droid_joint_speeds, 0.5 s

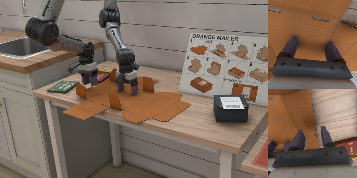R joints -27 24 -70 98 -23 -69 16, -49 -79 832, 7 -3 -100, -90 43 -8, 46. L joints -9 -5 -55 71 -11 -70 -57, 146 -82 795, 0 0 -100, 90 -44 0, 79. Torso joints 618. Base. Camera 572 -1533 1395, -24 90 -36, 97 24 -6

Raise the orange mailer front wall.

[0.01, 0.00, 0.00, -0.06, 0.00, 0.05, 0.01, 0.51, 0.00, 0.00, 0.00, 0.00, 0.00, 0.00, 0.00, 0.15, 0.000, 0.000, 0.000, 0.000]
